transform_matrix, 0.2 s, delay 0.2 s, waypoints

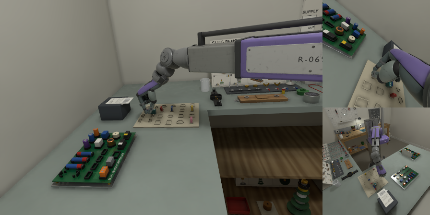R 725 -218 68, 0 0 -100, 100 8 0, 0, tips 15 44 121, 17 57 121, 6 33 73, -8 29 68, -17 31 60. Base. Camera 380 432 376, 37 -85 -38, -93 -36 -10
matrix: -0.084 0.996 -0.004 0.725 0.996 0.084 -0.002 -0.218 -0.002 -0.004 -1.000 0.068; gripper: 0.000; thumb: 0.015 0.044 0.121; index: 0.017 0.057 0.121; middle: 0.006 0.033 0.073; ring: -0.008 0.029 0.068; little: -0.017 0.031 0.060
base: 0.000 0.000 0.000

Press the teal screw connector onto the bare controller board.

matrix: -0.084 0.996 -0.002 0.754 0.996 0.084 0.003 -0.315 0.003 -0.002 -1.000 0.061; gripper: 0.017; thumb: 0.014 0.022 0.121; index: 0.015 0.073 0.123; middle: 0.006 0.036 0.085; ring: -0.008 0.030 0.076; little: -0.017 0.032 0.069
